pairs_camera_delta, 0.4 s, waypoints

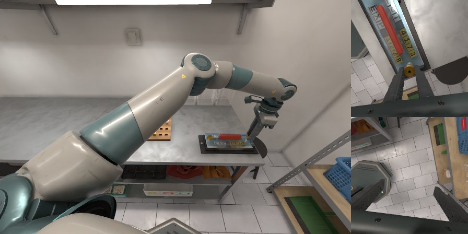R 570 253 183, 0 76 65, 91 27 -31, 128. L 388 95 604, 0 76 65, 28 -63 73, 26. Base. Head 24 41. Camera 551, 0 -76 -66

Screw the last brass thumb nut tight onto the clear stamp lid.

R: position x=+0 y=+0 z=+0 rotation rx=+0.0 ry=+0.0 rz=-0.1 | L: position x=+0 y=+9 z=+7 rotation rx=+0.4 ry=+0.0 rz=+0.1 grip=-26 | base forward=+0 left=+0 turn_left=+0.0 | head pan=-0.1 tilt=+0.0
